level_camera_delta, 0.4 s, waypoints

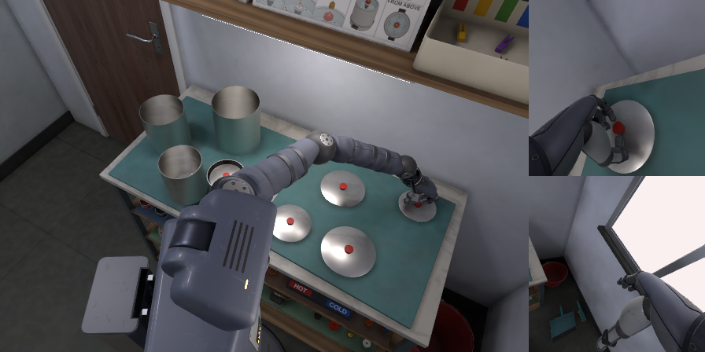R 356 678 -12, 0 100 0, 100 0 2, 96, tips 15 -12 123, 21 106 124, 4 106 125, -13 107 122, -28 104 102. L 545 1089 687, 0 100 0, -100 0 -3, 16, tips 17 -25 107, 17 -68 108, 7 -43 74, -10 -40 66, -21 -39 60. Base. Camera 1113, 1 80 59, 100 -1 0

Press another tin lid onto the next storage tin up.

R500500500 L500509499500500500493t501497500i501506500m500500500r500500499l500500500 B500500500
